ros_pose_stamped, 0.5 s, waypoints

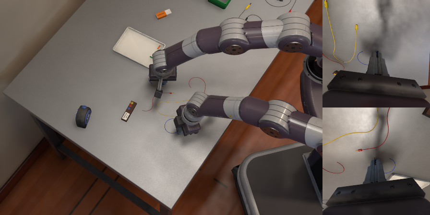R 531 -392 14, -5 -18 -98, 97 -23 0, 4. L 516 -185 16, 21 -4 -98, -4 100 -5, 4. Camera 725 368 1590, -9 -38 -92, -97 24 0
right_pose: {position: {x: 0.5311, y: -0.3923, z: 0.0144}, orientation: {x: 0.782, y: 0.617, z: -0.073, w: 0.055}}
right_gripper: {position: 0.0037}
left_pose: {position: {x: 0.5158, y: -0.1851, z: 0.0156}, orientation: {x: -0.024, y: 0.994, z: -0.021, w: 0.105}}
left_gripper: {position: 0.0037}

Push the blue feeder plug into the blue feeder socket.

right_pose: {position: {x: 0.5287, y: -0.3900, z: 0.0475}, orientation: {x: 0.808, y: 0.585, z: -0.053, w: 0.033}}
right_gripper: {position: 0.0000}
left_pose: {position: {x: 0.5163, y: -0.1851, z: 0.0409}, orientation: {x: -0.010, y: 0.996, z: -0.040, w: 0.083}}
left_gripper: {position: 0.0000}
